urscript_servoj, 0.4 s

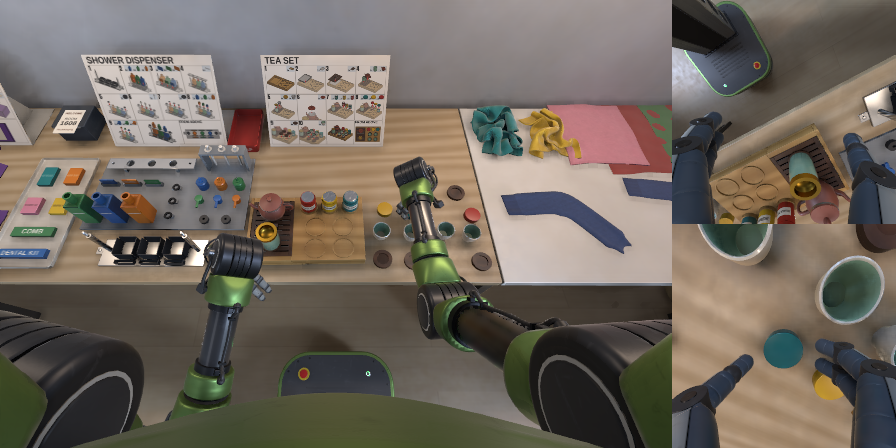R joints -3 17 73 -35 -69 -118, 611 -248 842, -1 0 -100, -61 79 0, 67, tips 0 -42 145, 12 42 147, -12 41 146. L joints -13 -22 136 -37 -95 -122, 341 231 967, 0 0 -100, 57 82 0, 126, tips 0 75 145, 12 -74 146, -12 -74 146. Torso joints 707. Base. Head 0 62. Camera 97 0 1694, 47 0 -88, 0 -100 0
servoj([-0.0604, 0.2968, 1.2788, -0.6088, -1.2089, -2.0565]) # right
rq_move(120) # right
set_thumb([0.000, -0.042, 0.145]) # right
set_index([0.012, 0.042, 0.147]) # right
set_middle([-0.012, 0.041, 0.146]) # right
servoj([-0.2190, -0.3815, 2.3659, -0.6450, -1.6565, -2.1235]) # left
rq_move(0) # left
set_thumb([0.000, 0.075, 0.145]) # left
set_index([0.012, -0.074, 0.146]) # left
set_middle([-0.012, -0.074, 0.146]) # left
set_torso([0.707])
set_base([0.000, 0.000, 0.0000])
set_head([-0.0011, 1.0815])

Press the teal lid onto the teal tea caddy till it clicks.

servoj([-0.0603, 0.3045, 1.1957, -0.6246, -1.1437, -2.0065]) # right
rq_move(118) # right
set_thumb([0.000, -0.043, 0.145]) # right
set_middle([-0.012, 0.042, 0.146]) # right
set_thumb([0.000, 0.076, 0.145]) # left
set_index([0.012, -0.074, 0.147]) # left
set_middle([-0.012, -0.074, 0.147]) # left
set_head([-0.0023, 1.0806])
